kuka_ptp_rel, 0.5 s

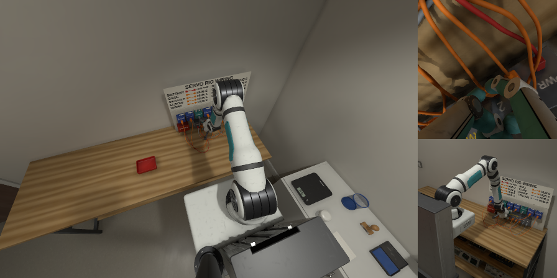R joints 8 62 100 -13 -22 6, 714 -65 53, 65 0 -76, 76 0 65, 35, tips 0 28 100, 9 -4 147, 16 19 107, -16 18 107, -10 -4 147. Torso joints 875. Camera 7 163 950, 53 -19 -82, -33 -95 0

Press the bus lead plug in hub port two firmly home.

PTP_REL {A1 0.08, A2 -0.55, A3 1.74, A4 0.49, A5 -1.20, A6 -0.62}
SET_index({index_x 2.1, index_y -10.0, index_z 2.3})
SET_little({little_x 1.8, little_y -9.5, little_z 0.2})
